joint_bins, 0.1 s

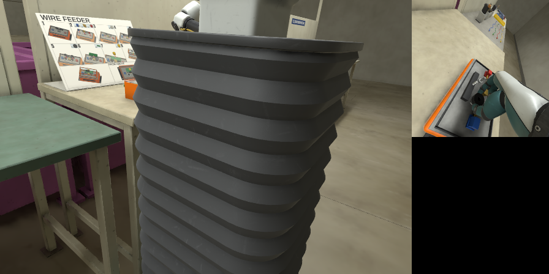R joints 33 27 68 -14 -95 74, 491 -551 960, 0 0 -100, 0 -100 0, 16, tips 15 24 124, 15 65 126, 7 45 63, -10 43 56, -22 42 51. Torso joints 417. Base. Camera -278 434 1089, 55 -74 -38, -79 -61 6

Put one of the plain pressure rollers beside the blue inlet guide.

127 128 127 128 129 129 3 128 128 128 128 128 128 128 128 128 128 128 128 128 128 128 128 128 128 128
